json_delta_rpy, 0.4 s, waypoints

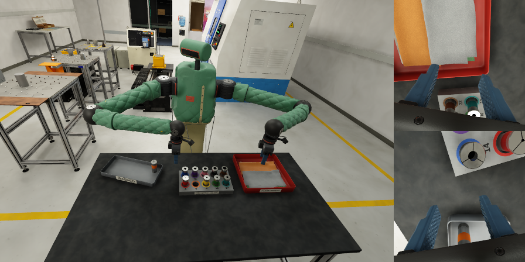R 629 -120 994, 0 0 -100, 100 -1 0, 54. L 687 368 1058, 0 0 -100, 97 -26 1, 56. Base. Camera 1454 -88 1747, -83 8 -56, 4 100 7

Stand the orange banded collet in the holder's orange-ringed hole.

{"right": {"position": {"x": -20.6, "y": -122.8, "z": -19.7}, "rotation": {"roll": 0.0, "pitch": 0.0, "yaw": -0.8}}, "left": {"position": {"x": -0.2, "y": -0.3, "z": -0.6}, "rotation": {"roll": 0.1, "pitch": 0.0, "yaw": 0.0}}, "base": {"forward": 0.0, "left": -0.1, "turn_left": 0.0}}
